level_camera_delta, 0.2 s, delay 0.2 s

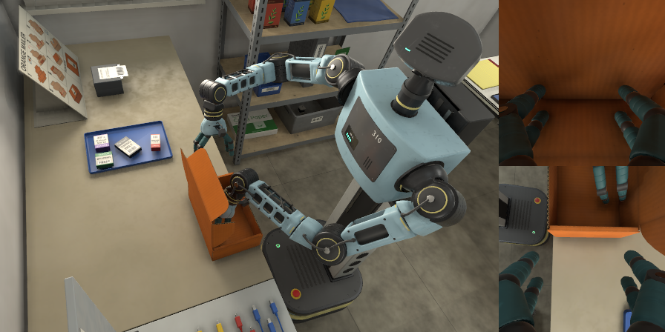R -8 915 763, 8 92 -38, -91 -8 -39, 101, tips 18 -59 131, 19 59 131, -19 59 131, -19 -59 131. L -4 1013 545, -43 88 -19, 39 -1 -92, 86, tips 19 51 131, 19 -51 131, -19 -51 131, -19 52 131. Base. Camera 1794, 10 78 62, 99 -13 0

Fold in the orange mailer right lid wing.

R500501500500500500500t500499500i500499500m500500500r500500500 L459502483500501500501t500500500i500500500m500500500r500500500 B500500500
